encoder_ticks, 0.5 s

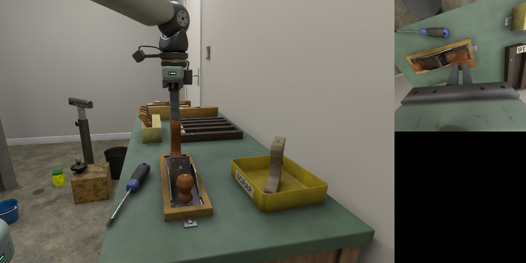R joints -28 25 4 80 -1 75 -139, 515 281 152, -1 0 -100, 17 99 0, 9. Torso joints 419. Camera 464 -307 287, 17 94 -30, 98 -18 0
1728,2336,2088,2964,2033,2896,471,9,419

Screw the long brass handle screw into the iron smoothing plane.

1643,2336,1967,2966,2086,2894,1135,0,419
